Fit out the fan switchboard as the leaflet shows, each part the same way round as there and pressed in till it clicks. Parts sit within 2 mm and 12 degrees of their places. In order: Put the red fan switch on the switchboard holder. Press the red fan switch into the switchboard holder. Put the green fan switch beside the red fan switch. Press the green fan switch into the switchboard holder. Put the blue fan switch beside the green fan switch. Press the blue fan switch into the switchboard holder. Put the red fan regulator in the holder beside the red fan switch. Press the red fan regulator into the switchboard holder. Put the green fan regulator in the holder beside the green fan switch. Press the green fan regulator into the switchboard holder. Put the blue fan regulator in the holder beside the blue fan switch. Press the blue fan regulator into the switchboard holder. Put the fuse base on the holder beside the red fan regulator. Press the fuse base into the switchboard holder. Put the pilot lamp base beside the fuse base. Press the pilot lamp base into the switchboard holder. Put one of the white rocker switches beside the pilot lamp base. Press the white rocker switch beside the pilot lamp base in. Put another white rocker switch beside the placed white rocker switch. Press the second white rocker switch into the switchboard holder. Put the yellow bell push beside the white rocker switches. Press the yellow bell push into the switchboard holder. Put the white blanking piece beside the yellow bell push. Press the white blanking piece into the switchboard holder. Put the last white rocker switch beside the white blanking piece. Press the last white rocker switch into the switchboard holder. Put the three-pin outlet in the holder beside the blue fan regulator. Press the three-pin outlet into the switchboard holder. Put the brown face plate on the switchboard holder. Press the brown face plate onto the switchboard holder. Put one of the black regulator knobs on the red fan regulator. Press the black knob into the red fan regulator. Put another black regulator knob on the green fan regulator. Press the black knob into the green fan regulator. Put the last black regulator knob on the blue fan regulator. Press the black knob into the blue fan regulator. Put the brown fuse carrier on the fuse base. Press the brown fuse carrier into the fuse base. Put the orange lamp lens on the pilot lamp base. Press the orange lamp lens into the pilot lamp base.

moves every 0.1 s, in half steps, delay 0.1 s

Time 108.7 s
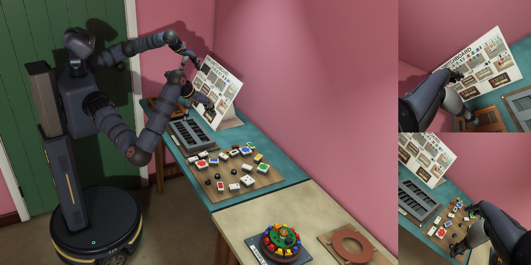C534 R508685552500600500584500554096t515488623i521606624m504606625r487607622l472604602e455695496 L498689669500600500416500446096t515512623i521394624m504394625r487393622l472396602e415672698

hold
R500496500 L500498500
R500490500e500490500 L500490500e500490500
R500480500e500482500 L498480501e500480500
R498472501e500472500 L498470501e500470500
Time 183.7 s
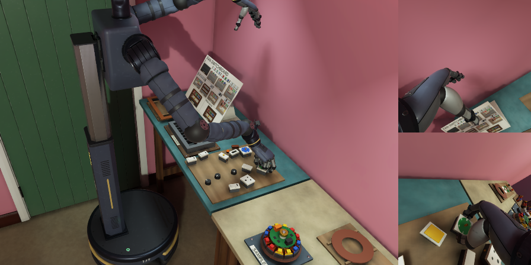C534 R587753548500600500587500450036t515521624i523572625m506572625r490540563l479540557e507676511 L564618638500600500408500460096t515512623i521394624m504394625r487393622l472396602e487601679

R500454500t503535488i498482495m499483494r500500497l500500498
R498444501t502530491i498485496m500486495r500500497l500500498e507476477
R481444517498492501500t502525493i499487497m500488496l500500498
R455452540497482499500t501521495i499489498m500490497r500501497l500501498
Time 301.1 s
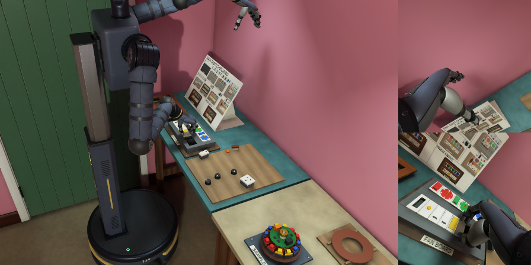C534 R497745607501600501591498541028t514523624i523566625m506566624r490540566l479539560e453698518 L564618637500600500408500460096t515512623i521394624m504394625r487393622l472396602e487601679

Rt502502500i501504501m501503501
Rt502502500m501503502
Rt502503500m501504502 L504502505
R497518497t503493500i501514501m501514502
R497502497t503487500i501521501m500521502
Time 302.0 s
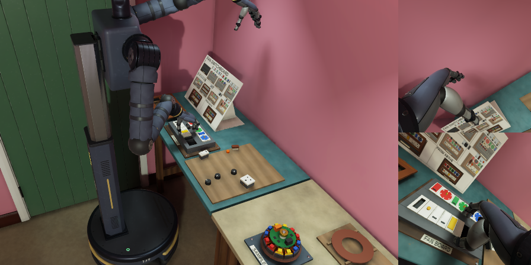C534 R497742606500600500591500541063t517511624i524588625m507588626r490540566l479539560e453698518 L564618638500600500408500460096t515512623i521394624m504394625r487393622l472396602e487601679

R548470421500490500500m500493500e553458414
R561480406500488500500i500498500
R564502400501486502500 L504502498
R562526404501486502500
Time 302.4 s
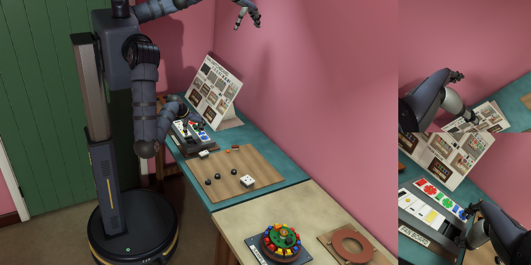C534 R506735591500600500588500548055t515512625i524581625m507582625r490540566l479539560e463690501 L564618638500600500408500460096t515512623i521394624m504394625r487393622l472396602e487601679

R551538419500488500500
R534536445500492500500
R521526469500496500500
hold
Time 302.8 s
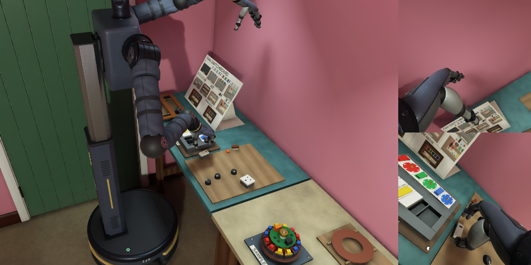C534 R517742574499600500583500555054t515512625i524581625m507581625r490540566l479539560e470675486 L564618637500600500408500460096t515512623i521394624m504394625r487393622l472396602e487601679

R501504497
hold
hold
R498526501
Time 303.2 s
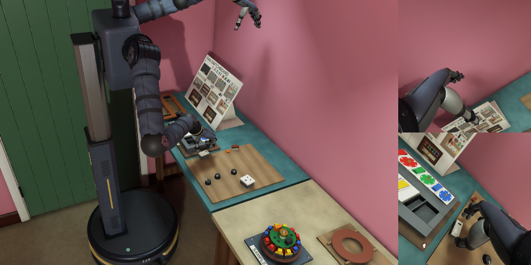C534 R518743572499600500583500556054t515512625i524581625m507581625r490540566l479539560e471674485 L564618638500600500408500460096t515512623i521394624m504394625r487393622l472396602e487601679

R498550501499498498500
R500546500
R500528500
R500514500
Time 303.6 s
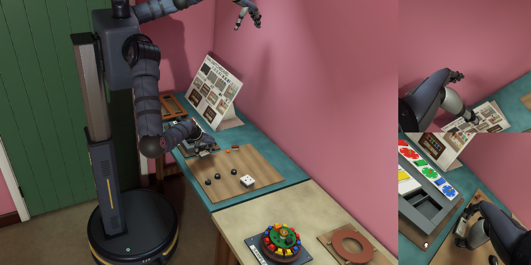C534 R518751572500600500582500557054t515512625i524581625m507581625r490540566l479539560e469677487 L564618638500600500408500460096t515512623i521394624m504394625r487393622l472396602e487601679

hold
hold
hold
Rt500508500i500492500m500492500
Rt500504500i500498500m500498500
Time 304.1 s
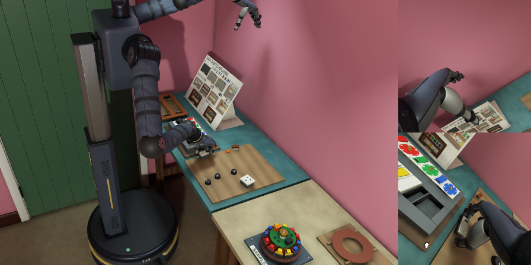C534 R518753572500600500582500557054t515512625i524581625m507581625r490540566l479539560e468678488 L564618638500600500408500460096t515512623i521394624m504394625r487393622l472396602e487601679

Rt501517497i499491499m500492498r500500498l500500498
Rt500504500i500495500m500495500r500500499l501500500
Rt500499500i500496500r500500501
Rt501512498i500494499m499494499r500500499l501500500
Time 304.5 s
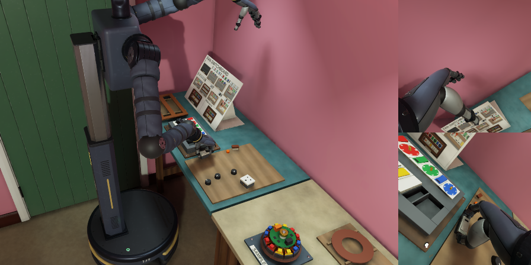C534 R518753572500600500582500557040t515520624i523575625m507575625r490540565l479539559e468678488 L564618638500600500408500460096t515512623i521394624m504394625r487393622l472396602e487601679

Rt503531491i499488498m499489496r500500497l500500497
Rt504544483i498482495m499483493
R500492500t504540484i498481495r500500497
R500476500t504540483i498477493m500479492r500500497l501501498
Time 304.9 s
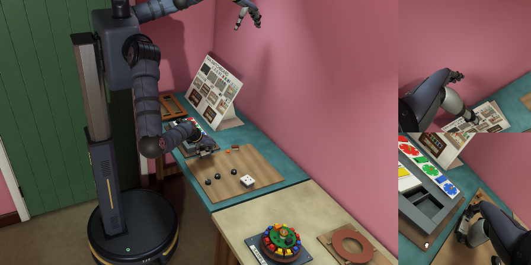C534 R518753572500600500582500557036t515523624i523574625m506574625r490540563l479539557e468678488 L564618638500600500408500460096t515512623i521394624m504394625r487393622l472396602e487601679

R500460500t504538485i498478494l501501498e516480486
R498446501t503535487i498480495m499481494r500500497l501501498
R498448505503486501500t503531489i498483496m499484495l500500498
R492466510503460501500t502527492i499486497m499486496r500501497l500500498
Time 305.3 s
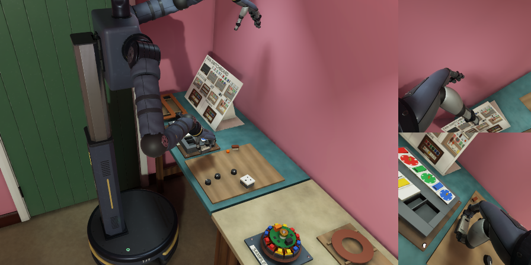C534 R518743573500600500582500558036t515523624i523574625m506574625r490540560l479540554e471674485 L564618638500600500408500460096t515512623i521394624m504394625r487393622l472396602e487601679

R489480518505440502500t502523494i499487498m500488497l500500498
R488484521508428503500t501520495i499489498m499489497r500501498l500501498
R488484521508426503500t501519495m499490497r500501498
R488486521506430504500t501518496i499490498l500501499
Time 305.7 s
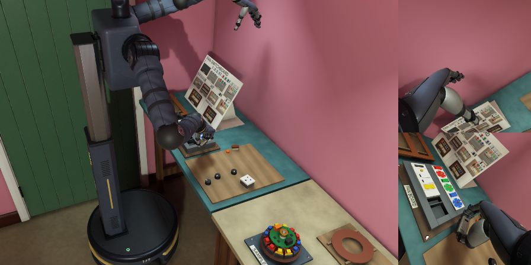C534 R515739576498600503547498588037t515522624i524574625m506574625r490541557l479541552e485663481 L564618638500600500408500460096t515512623i521394624m504394625r487393622l472396602e487601679

R489486520506434504500t502522495i499488498m500489497r499501499
R491488519504438505500t503528492i499485497m500486496r499502499
R489492520504440505500t503530490m500485495
R487494524503434507500e536518536
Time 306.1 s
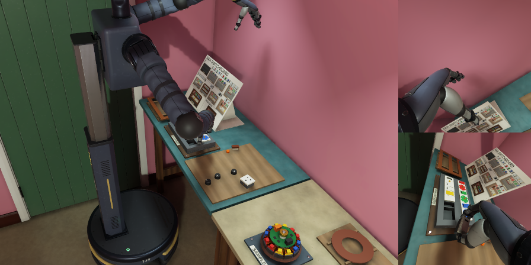C534 R513736581493600504501496600037t515522624i524573625m506574625r490543556l478542551e501654485 L564618638500600500408500460096t515512623i521394624m504394625r487393622l472396602e487601679

R484494527503428507500t503528492m499486496
R484494532504424509500t502527492i498486497
R484496532502424508500t502525493i498487497m499487496
R482500532500424509500t502523493i498488497m500488496
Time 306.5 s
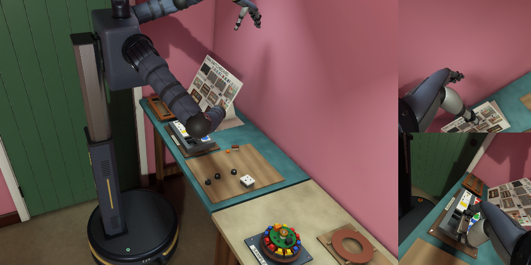C534 R509735586486599501450492586036t515522624i524573625m506574625r490543556l478542551e509660495 L564618637500600500408500460096t515512623i521394624m504394625r487393622l472396602e487601679

R483502530499424507500t502522494m500489496
R483504530498424505500t502521495i499489498m500489497
R483506530496424506500t502524493i499488497m500488496
R481508531494424507500t503527492i499487497m500487496e535518616
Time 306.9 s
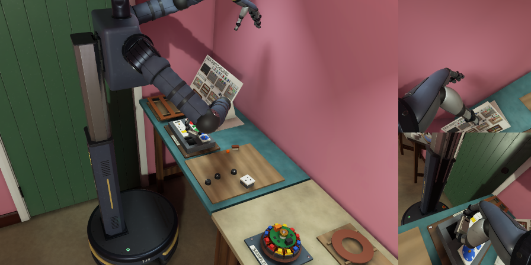C534 R505736592483598492412488545037t515522624i523573625m506573625r490543556l478542551e517668513 L564618638500600500408500460096t515512623i521394624m504394625r487393622l472396602e487601679

R481508531494424505500i499486497e530510618
R483510530493424503500t503529491i499485497m499486496
R482512528493424503500
R482510524495438502500
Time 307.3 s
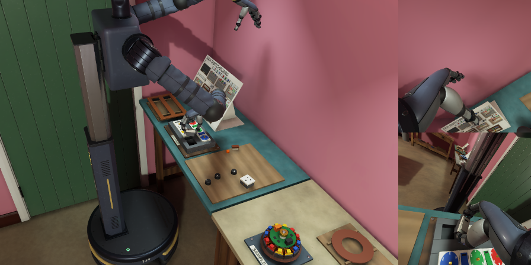C534 R501738598487597479402485490036t515522624i524573625m507573625r490543556l478542551e523671538 L564618638500600500408500460096t515512623i521394624m504394625r487393622l472396602e487601679

R488508517496456500500t503528492i498486497
R493512510497474499500t502526493m499487496
R496522502
R499520498t502524493i499487497m500488496
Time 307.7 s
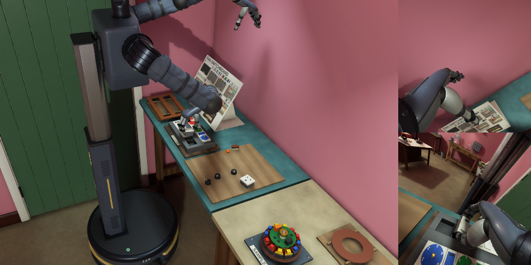C534 R499740601494596473409484462037t515522624i524573625m506573625r490543556l478542551e522672554 L564618638500600500408500460096t515512623i521394624m504394625r487393622l472396602e487601679

hold
Ri499488497
Rt502525493i498487497
hold
R498506501t503527492i498486497m499487496
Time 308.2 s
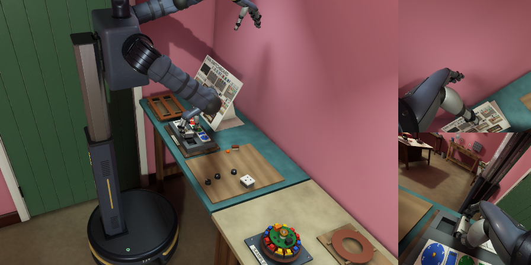C534 R499742601494596473409484463037t515522624i523573625m507573625r490543556l478542551e521673555 L564618638500600500408500460096t515512623i521394624m504394625r487393622l472396602e487601679

R499516503
R500516504
R501506506
R503502507
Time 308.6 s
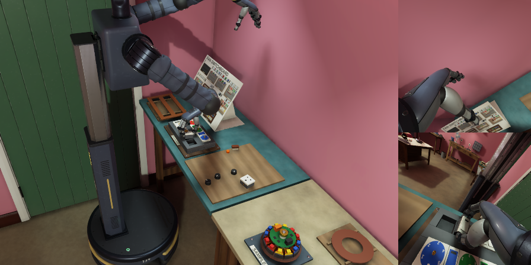C534 R499745602494596473409483463036t516522624i523573625m506573625r490543556l478542551e520674556 L564618638500600500408500460096t515512623i521394624m504394625r487393622l472396602e487601679

R503500507
R501502502510498498500
R500506496523498496500
R500510491531498497500
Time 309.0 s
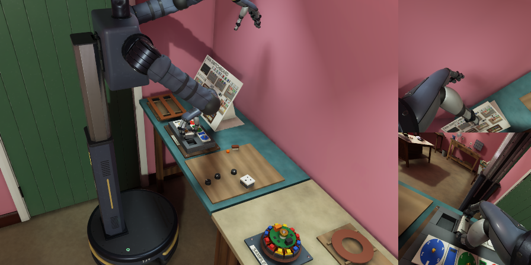C534 R500745602495597477409486461036t516523624i523574625m506574625r490543556l478542551e520674556 L564618637500600500408500460096t515512623i521394624m504394625r487393622l472396602e487601679

R499510489533498496500
R498508492525500497500t501526493
R500508496514500498500
R499504498506500499500t502527492
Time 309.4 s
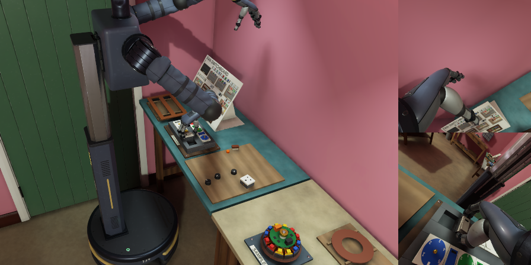C534 R499747601497600497409496458036t515522624i523574625m506574625r490543556l478542551e521674544 L564618637500600500408500460096t515512623i521394624m504394625r487393622l472396602e487601679

hold
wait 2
R500502500t502524493i499487497m500488496
R500500500t501511498i500494499m500494499
Rt500499500i500501500m500501500
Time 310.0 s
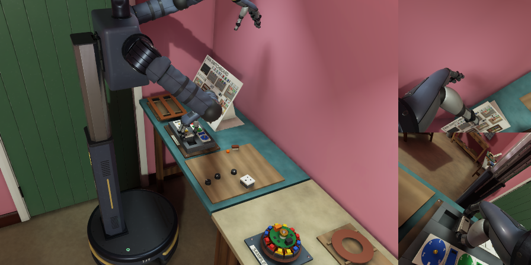C534 R499747601497600499409497458036t515522624i523574625m506574625r490543556l478542551e521673542 L564618638500600500408500460096t515512623i521394624m504394625r487393622l472396602e487601679

R500500500t500498500i500502500m500502500
Rt500498500i500503500m500503500
Rt500497500i500504500m500504500
R500498500t500494500i500505500m500505500r500499502l500499502
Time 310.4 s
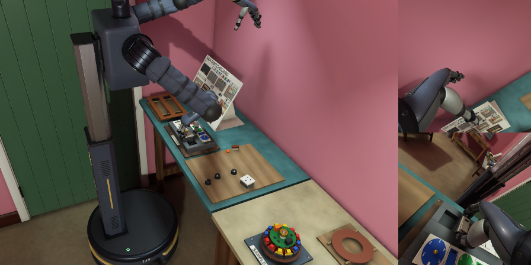C534 R499747601497600499409497458042t515520624i523576625m506576625r490543556l478542551e521673542 L564618638500600500408500460096t515512623i521394624m504394625r487393622l472396602e487601679

Ri500502500m500502500r500498506l500499503
Rr500499504l501497504
R500498500t500499500r500497504l501499505
R500490500r500498504
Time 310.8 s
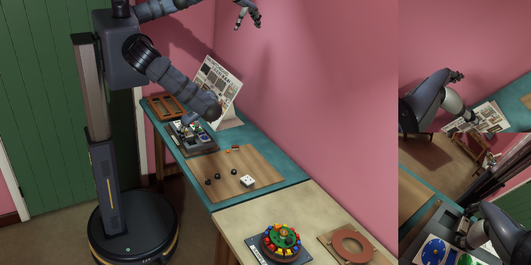C534 R499746601497600499409497458051t515514624i523580625m507580625r490541560l478540554e521673542 L564618638500600500408500460096t515512623i521394624m504394625r487393622l472396602e487601679

R497480499501500497500l500500503e510488493
R495472498506500489500
R494470496510500482500r500500502l500500502
R497480497505500487500
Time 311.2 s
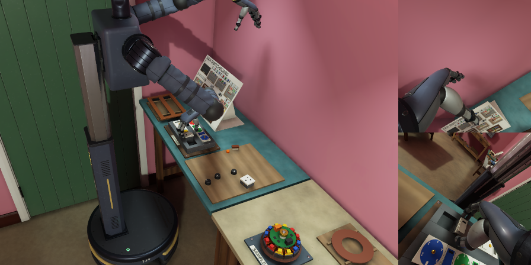C534 R499743601501600501409501458051t515514624i523579625m506579625r490539564l478539558e523671540 L564618638500600500408500460096t515512623i521394624m504394625r487393622l472396602e487601679

R497492499502500495500r500501501
Rr500501501
hold
Rt500504500i500496500m500496500
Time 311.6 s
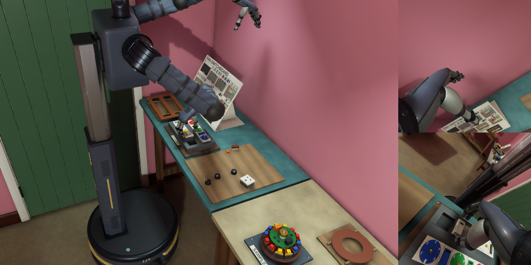C534 R499740600507600503409508458051t515514624i523579625m506579625r490540565l478539560e524670538 L564618638500600500408500460096t515512623i521394624m504394625r487393622l472396602e487601679

R500502500t500512500i500488500m500488500
Rt500512500i500488500m500488500
Rt500511500i500488500m500488500
R500500500t500508500i500495500m500495500
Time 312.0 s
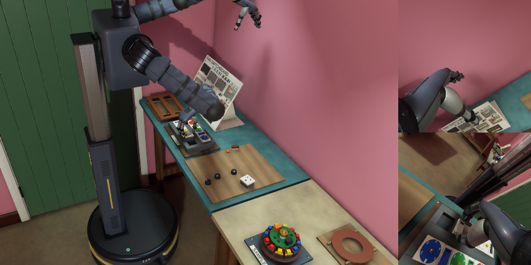C534 R499740600507600503409508458032t515523624i523570625m506570625r490540566l478539560e524670538 L564618638500600500408500460096t515512623i521394624m504394625r487393622l472396602e487601679

Rt500503500i500496500m500496500
Rt500503500i500498500
Rt500507498i500495499m500495498r500500499l501500499
Rt500502500i500499500m500499500r500500501l501500500
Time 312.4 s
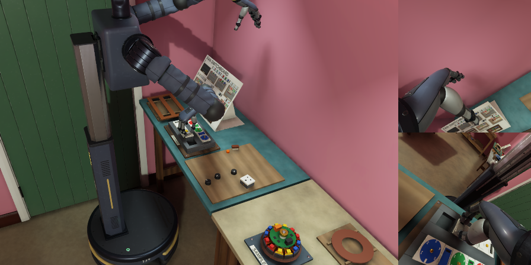C534 R499740600507600503409508458019t515530624i523563625m506563625r490540566l478539560e524670538 L564618638500600500408500460096t515512623i521394624m504394625r487393622l472396602e487601679

Rr500500501
hold
hold
R500502500
Rr500500499
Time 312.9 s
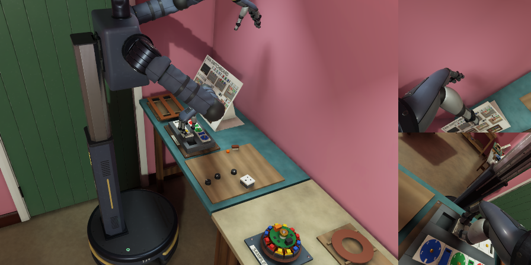C534 R499740600507600503409508458016t515532624i523562625m506562625r490540567l479539560e524670538 L564618638500600500408500460096t515512623i521394624m504394625r487393622l472396602e487601679

R500502500
R500504500
R500508500
R500514500
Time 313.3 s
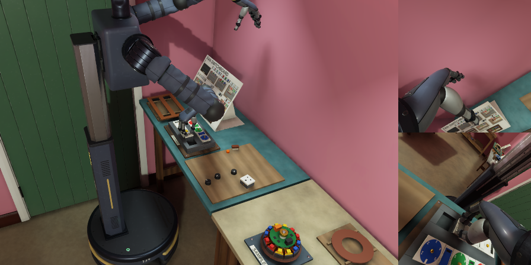C534 R499741600507600503409507458016t515532624i524562625m506562625r490540566l479539560e523670538 L564618638500600500408500460096t515512623i521394624m504394625r487393622l472396602e487601679

R500522500
R500524500
R500526500
R500530500m500501500
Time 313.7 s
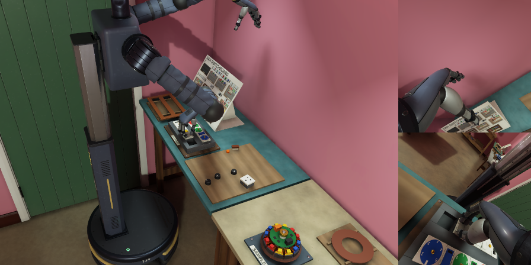C534 R499744600507600503409508458016t515531624i524562625m506562625r490540566l479539560e523671538 L564618637500600500408500460096t515512623i521394624m504394625r487393622l472396602e487601679

R501526502
R503526501t499501500
Rm500503501
R503526503i501503501
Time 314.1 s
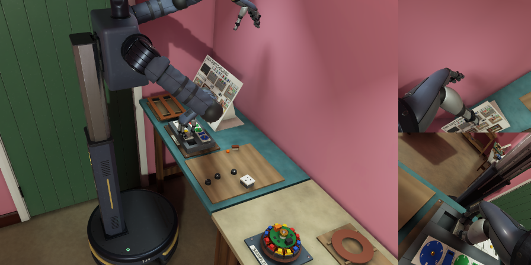C534 R499745600507600503409507458016t515530625i524560624m506561624r490540566l479539560e522672539 L563618637500600500408500460096t515512623i521394624m504394625r487393622l472396602e487601679

Ri501503502
R503524501t499497500i500509502m500508502
R503510501t499487499i501519501m499519501
R503492501t499478499i500527501m499527500
R501474502t499478499i500530500m499526500
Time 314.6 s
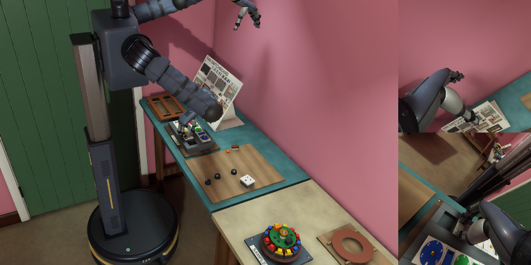C534 R499745600507600503409508458022t515528624i523563624m506566625r490540566l479539560e522672539 L564618637500600500408500460096t515512623i521394624m504394625r487393622l472396602e487601679

R505460496500504500500t500491500i499508500m500507500
R520464476500528500500t500500501i500496500m501496501
R537472455500552500500t501504501i500492500m501492500
R552480441499566503500
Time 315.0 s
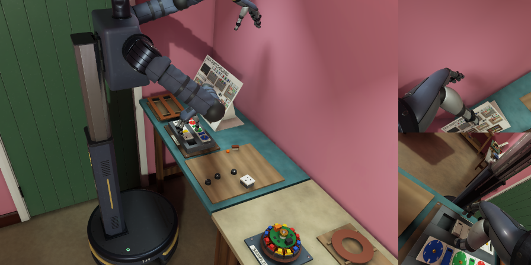C534 R501738598507600503406507466061t514510624i524586625m506586625r490540566l479539560e524669534 L564618638500600500408500460096t515512623i521394624m504394625r487393622l472396602e487601679

R559484436499572503500e483464396
R560490435501576502500e477460396
R560496433501576502500
R560500433501576502500
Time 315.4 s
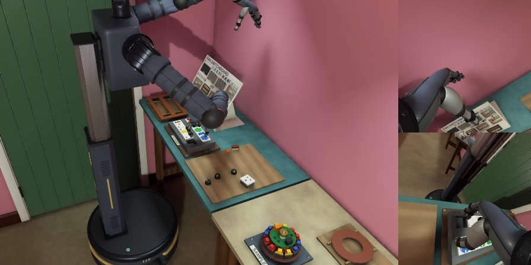C534 R513735585506600499402506519054t515513625i524581625m506581625r490540566l479539560e520662512 L565618637500600500408500460096t515512623i521394624m504394625r487393622l472396602e487601679

R560500433501574502500
R561500432503574501500
R561500432503576501500
R561502432503576501500
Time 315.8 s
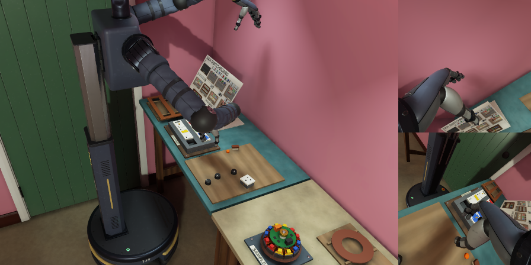C534 R526734570503600497428504569054t515513625i524581625m506581625r490540566l479539560e512654494 L564618638500600500408500460096t515512623i521394624m504394625r487393622l472396602e487601679

R560502433502574499500
R559500431500574500500
R559500431502574499500
R561502432502574499500
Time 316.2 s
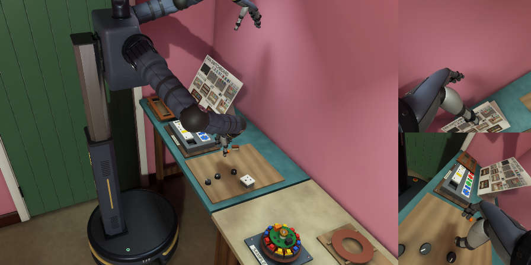C534 R539734555500600497477503597054t515513625i524581625m506581625r490540566l479539560e504645483 L564618638500600500408500460096t515512623i521394624m504394625r487393622l472396602e487601679

R560504433502576499500
R560510433502576499500
R555518438502572499500
R545522449501560497500e501486497
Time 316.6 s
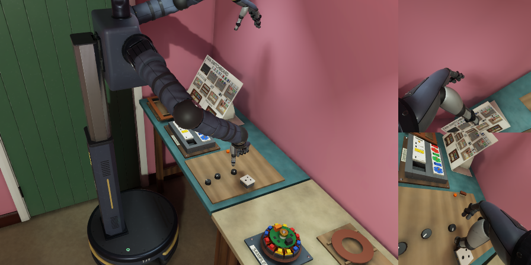C534 R553735540499600499534502594054t515513625i524581625m506581625r490540566l479539560e500639478 L564618638500600500408500460096t515512623i521394624m504394625r487393622l472396602e487601679

R535522460501548497500e505494502
R533520465499544498500e503504503
R527524468500542500500e502510504
R524522471502538499500
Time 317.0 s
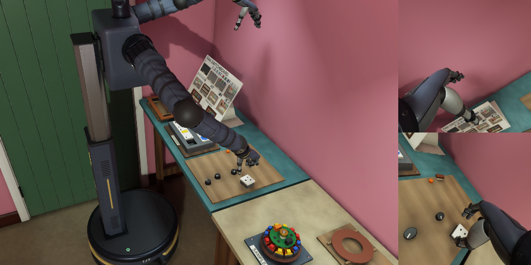C534 R562740530499600499568501573054t515513625i524581625m506581625r490540566l479539560e500638478 L564618638500600500408500460096t515512623i521394624m504394625r487393622l472396602e487601679

R517516479500526500500
R509506491499512498500
R504500498
hold
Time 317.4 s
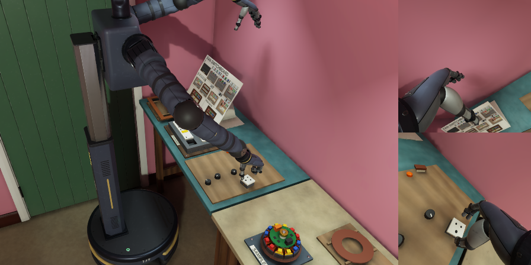C534 R566743526500600500581500558054t515513625i524581625m506581625r490540566l479539560e500640479 L564618637500600500408500460096t515512623i521394624m504394625r487393622l472396602e487601679

hold
hold
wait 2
Re490512498
Re485518496
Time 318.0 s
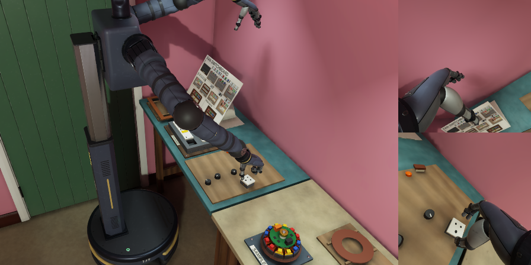C534 R566743526500600500581500558054t515513625i524581625m506581625r490540566l479539560e500640478 L564618638500600500408500460096t515512623i521394624m504394625r487393622l472396602e487601679

R497502499e485516496
Re483518497
Re481524498
Re479524497
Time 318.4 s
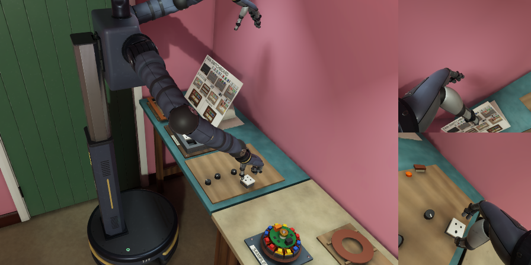C534 R566743526500600500581500558054t515513625i524581625m506581625r490540566l479539560e496644478 L564618638500600500408500460096t515512623i521394624m504394625r487393622l472396602e487601679

Re479526498
Re478528499
Re474532501
Re470538503
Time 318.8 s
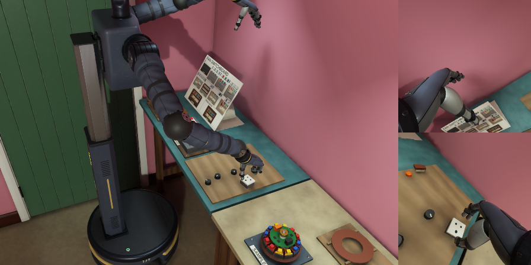C534 R566743526500600500581500558054t515513625i524581625m506581625r490540566l479539560e492649477 L564618638500600500408500460096t515512623i521394624m504394625r487393622l472396602e487601679

Re468542506
Re467546510
Re465550514
Re464554518
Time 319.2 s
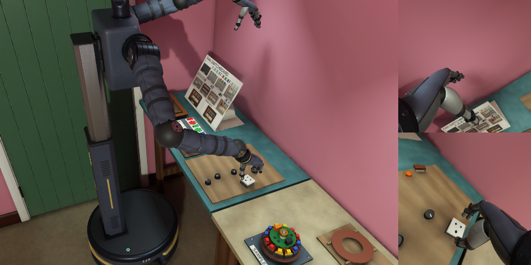C534 R566743526500600500581500558054t515513625i524581625m506581625r490540566l479539560e485658478 L564618638500600500408500460096t515512623i521394624m504394625r487393622l472396602e487601679

Re467554524
hold
Re493512508
hold
